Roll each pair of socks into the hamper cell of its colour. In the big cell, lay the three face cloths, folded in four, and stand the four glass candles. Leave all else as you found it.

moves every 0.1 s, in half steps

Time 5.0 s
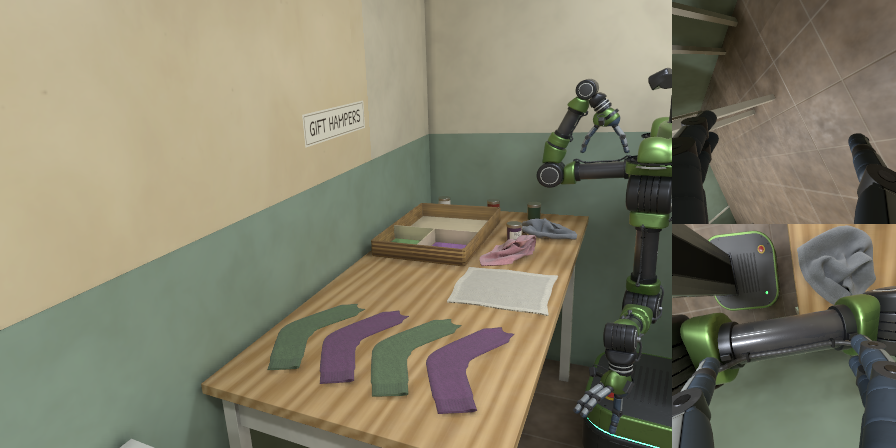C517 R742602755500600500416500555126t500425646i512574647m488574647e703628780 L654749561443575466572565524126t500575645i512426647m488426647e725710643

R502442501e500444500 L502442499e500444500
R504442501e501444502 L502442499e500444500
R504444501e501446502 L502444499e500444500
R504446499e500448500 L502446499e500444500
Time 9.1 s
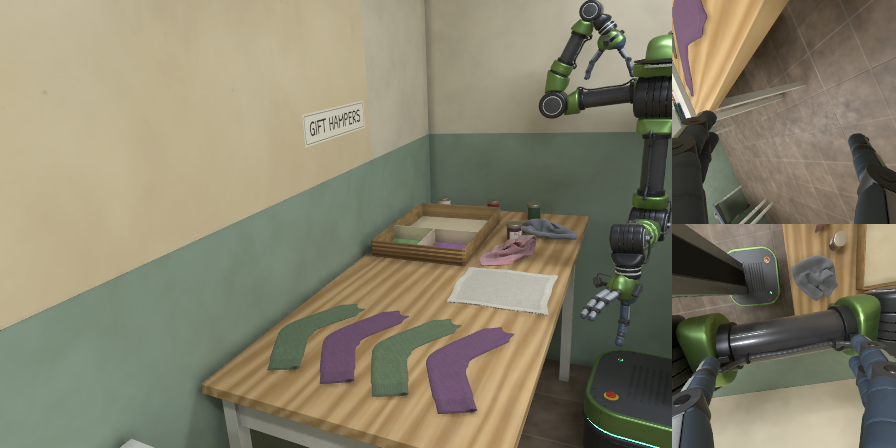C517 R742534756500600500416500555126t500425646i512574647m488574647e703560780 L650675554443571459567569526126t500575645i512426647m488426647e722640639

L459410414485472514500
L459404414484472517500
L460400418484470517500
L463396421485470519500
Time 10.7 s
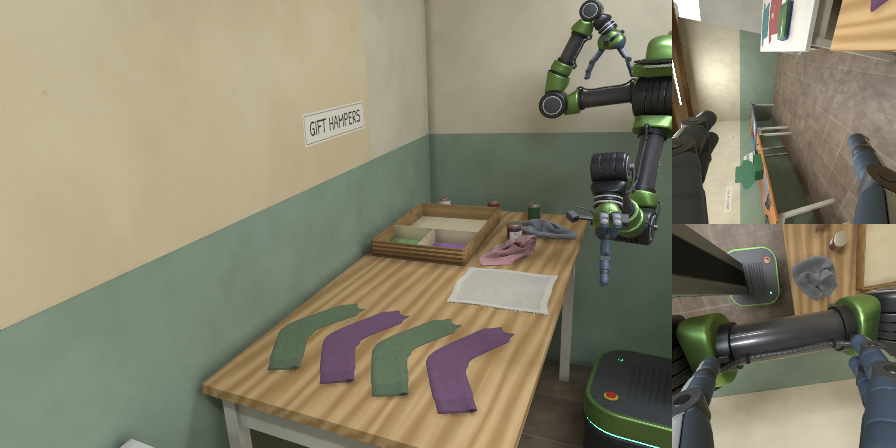C517 R742534755500600500416500555126t500425646i512574647m488574647e703560780 L626606512461531413509595530126t500575645i512426647m488426647e691627605

L411398525500482529500
L411400531502482531500
L413400537504484530500
L415400545505484532500
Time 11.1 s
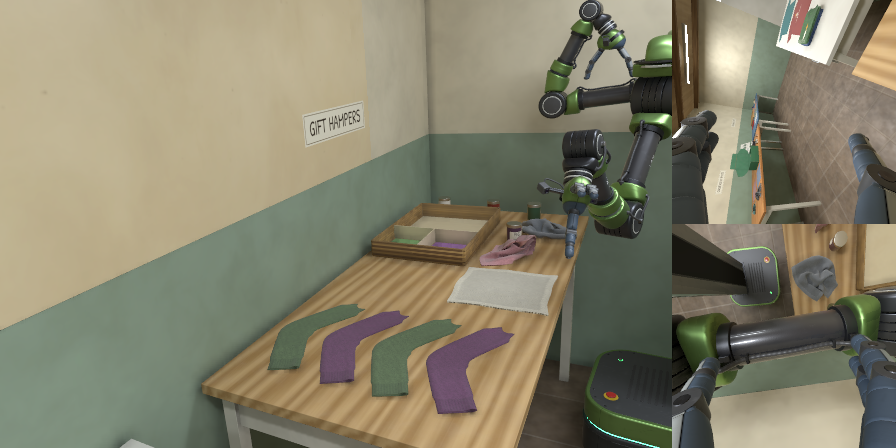C517 R742534755500600500416500555126t500425646i512574647m488574647e703560780 L611590516466526410490595531126t500575645i512426647m488426647e679619602

L418400550507484531500
L422400555507484531500
L424402561509486533500
L427402566509486533500
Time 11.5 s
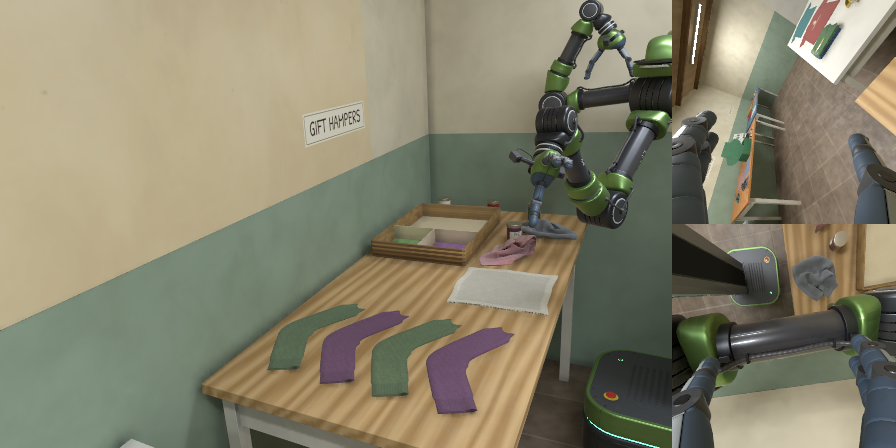C517 R742534755500600500416500555126t500425646i512574647m488574647e703560780 L598575525470524408471590533126t500575645i512426647m488426647e666611602

L431404571511486532500
L434404577513486532500
L440404581515488531500
L443406587515488533500
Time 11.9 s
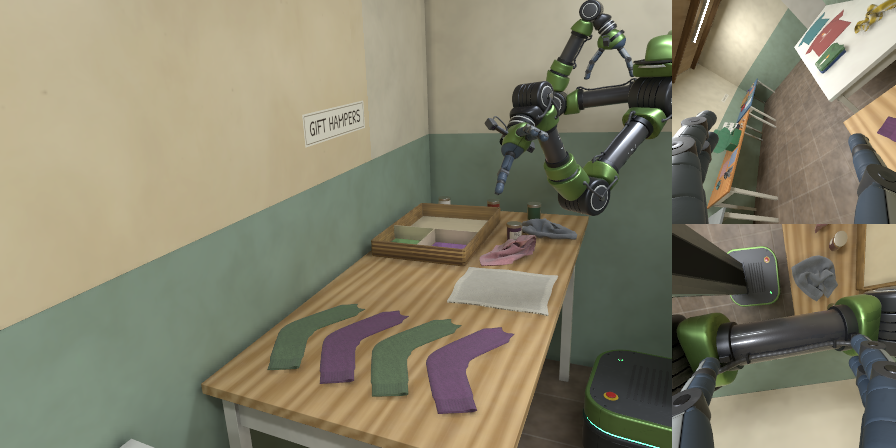C517 R742534755500600500416500555126t500425646i512574647m488574647e703559780 L587560536473526407454581536126t500575645i512426647m488426647e655601605

L446408590517488533500
L448418598519490530500
L448430604523490529500
L448442612524490526500
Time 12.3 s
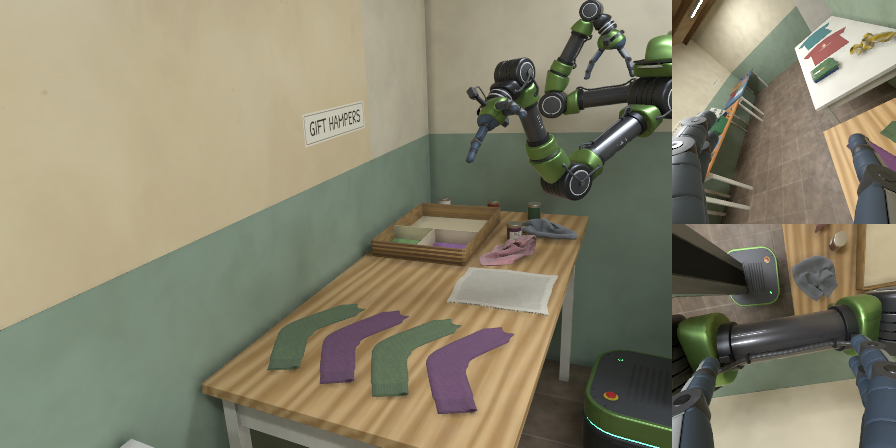C517 R742534755500600500416500555126t500425646i512574647m488574647e703559780 L578547551474531409439568541126t500575645i512426647m488426647e645591611

L449452616526490526500
L453458621527492523500
L456460625527492523500
L461460627529492523500
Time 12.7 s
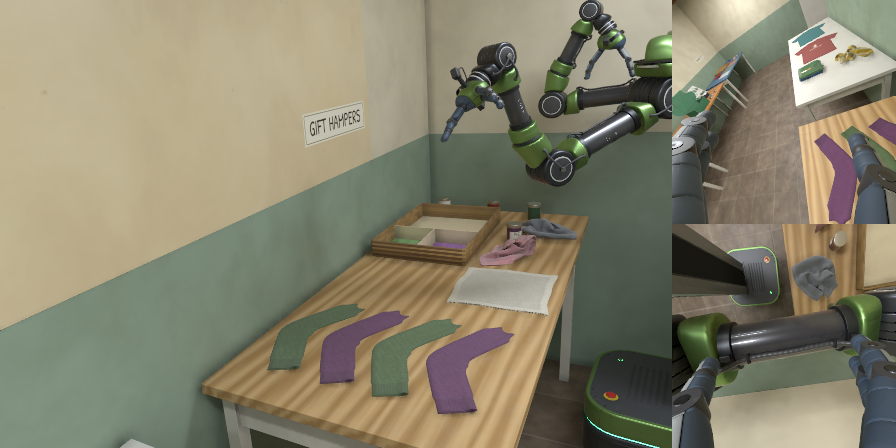C517 R742534756500600500416500555126t500425646i512574647m488574647e703559780 L570540570474541413428552546126t500575645i512426647m488426647e638583621

L465460628529492523500
L472462628531494520500
L476462629530494519500
L478464631530494519500
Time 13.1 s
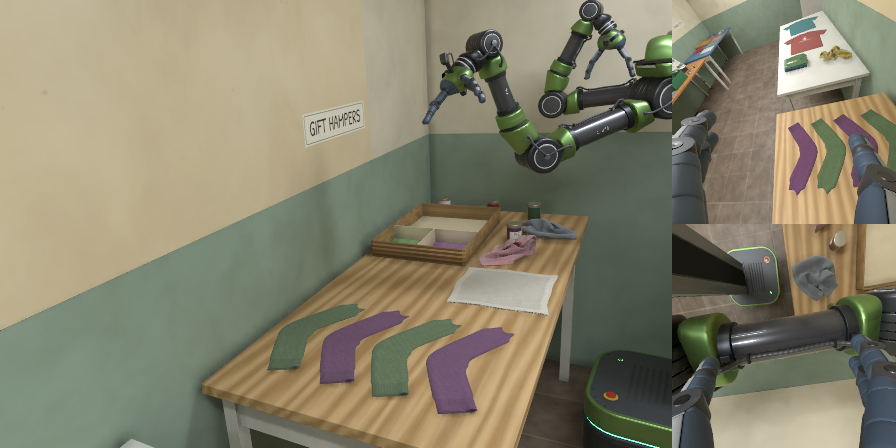C517 R742534756500600500416500555126t500425646i512574647m488574647e703559780 L564535591472552419421536550126t500575645i512426647m488426647e634576631

L483464632532494516500
L487464632532494516500
L492462633532494516500
L496462632531494514500
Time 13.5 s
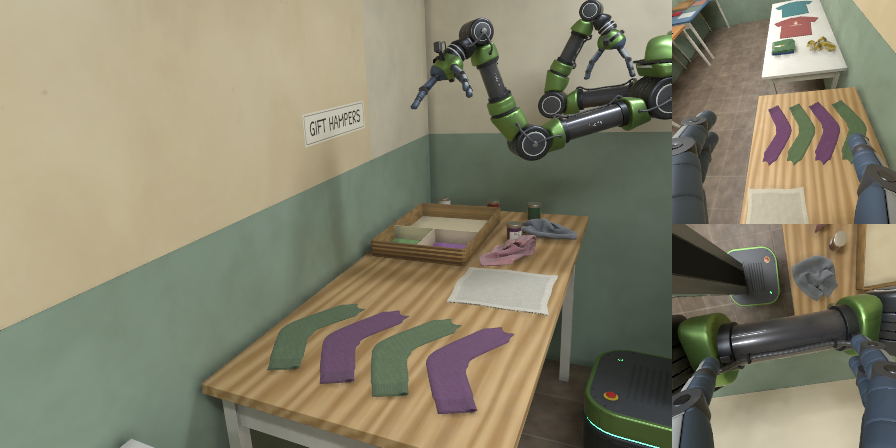C517 R742534756500600500416500555126t500425646i512574647m488574647e703559780 L561530612470563428417520552126t500575645i512426647m488426647e631568642

L500462633533494514500
L506462631532496512500
L509464628532496510500
L510468611527496509500
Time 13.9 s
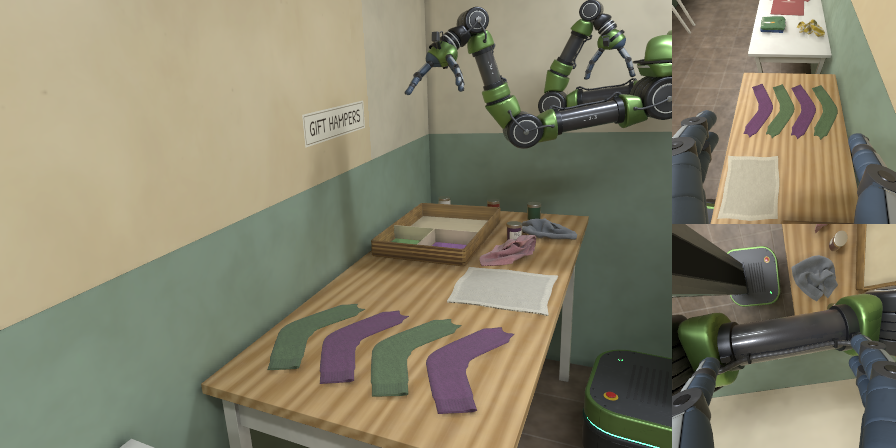C517 R742534756500600500416500555126t500425646i512574647m488574647e703559780 L561524633468572439414505551126t500575645i512426647m488426647e630561653

L510474589522496506500
L509482556514498504500
hold
hold
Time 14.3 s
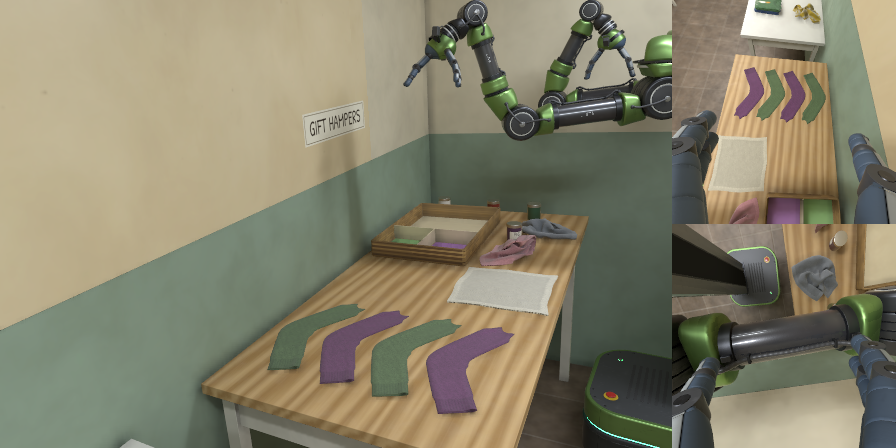C517 R742534756500600500416500555126t500425646i512574647m488574647e703559780 L562521645467577446414498550126t500575645i512426647m488426647e631557659

hold
hold
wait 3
L506498500
L506496500
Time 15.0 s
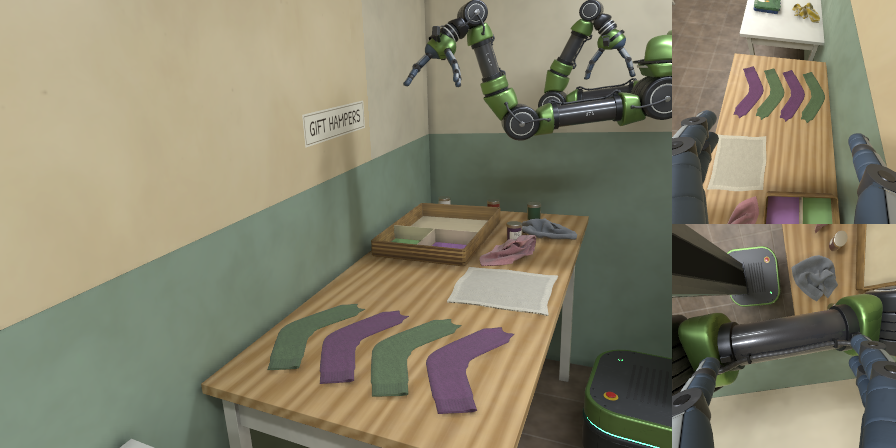C517 R742534756500600500416500555126t500425646i512574647m488574647e703559780 L562521645466577446414498550126t500575645i512426647m488426647e631557659

L506496500
hold
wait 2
B500502500
B500506500
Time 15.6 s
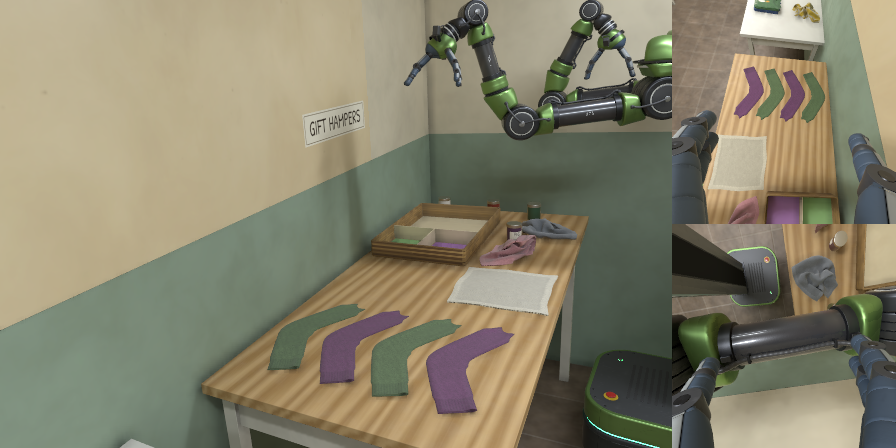C517 R742534756500600500416500555126t500425646i512574647m488574647e703559780 L563521645466577446414498550126t500575645i512426647m488426647e631557659

B501511501
B502516501
B502521501
B502526501
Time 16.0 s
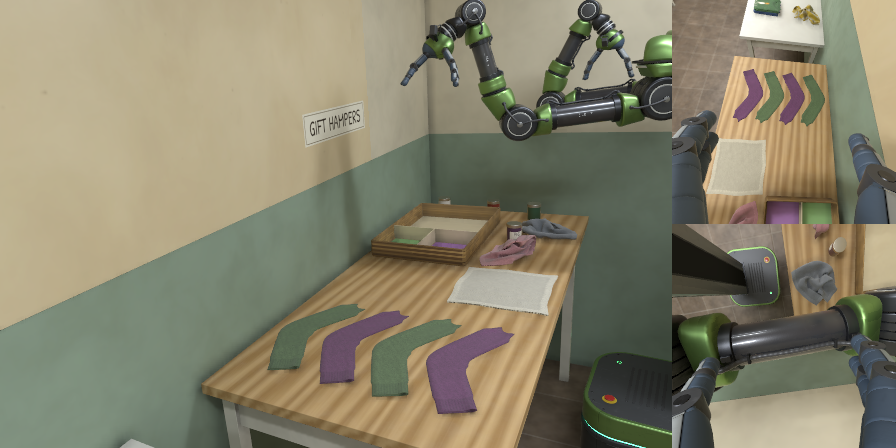C517 R738534751500600500416500555126t500425646i512574647m488574647e699559774 L559521640467577446414498550126t500575645i512426647m488426647e627557654

B502530502
B502534502
B503538502
B504542502
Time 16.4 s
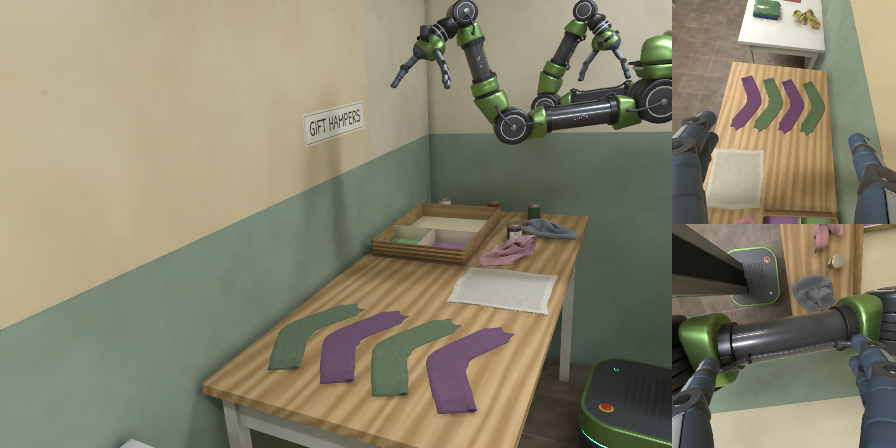C517 R729534739500600500416500554126t500425646i512574647m488574647e689559762 L550521627467577446413498550126t500575645i512426647m488426647e618557641

B504546502
B504549502
B504553503
B504556503
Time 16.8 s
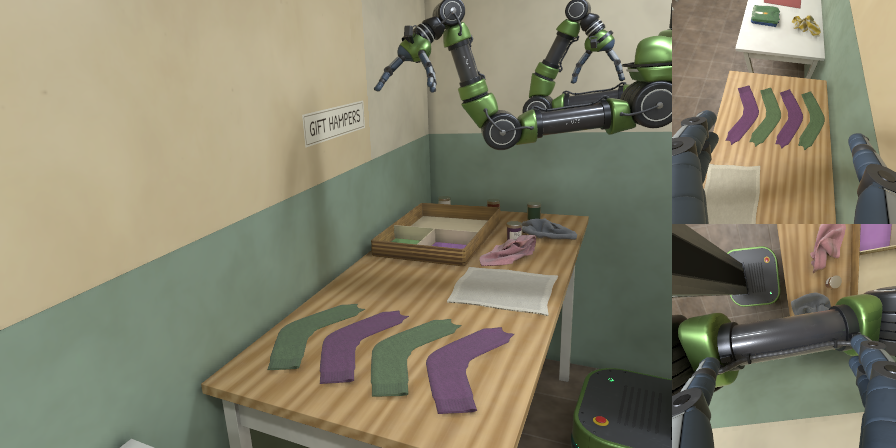C517 R715534722500600500416500554126t500425646i512574647m488574647e675559745 L537521608467577445413498549126t500575645i512426647m488426647e605557623

B504558503
B504560503
B505563504
B505565504
